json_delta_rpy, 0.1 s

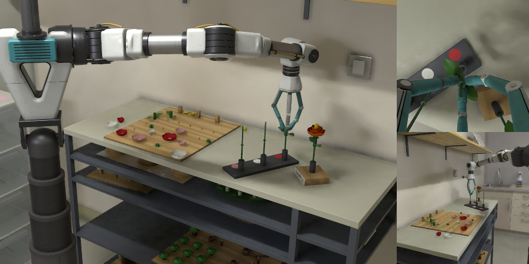R 51 -866 144, 0 0 -100, -74 -68 0, 10, tips 0 -14 199, 10 4 200, -9 4 200. Base. Camera -1778 -198 927, 91 -17 -39, -18 -98 1

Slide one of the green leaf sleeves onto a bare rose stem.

{"arm": {"grip": 0.07, "thumb": {"thumb_x": 0.0, "thumb_y": -2.0, "thumb_z": 0.2}, "index": {"index_x": 1.9, "index_y": 1.5, "index_z": -0.3}, "middle": {"middle_x": -1.8, "middle_y": 1.5, "middle_z": -0.3}}}
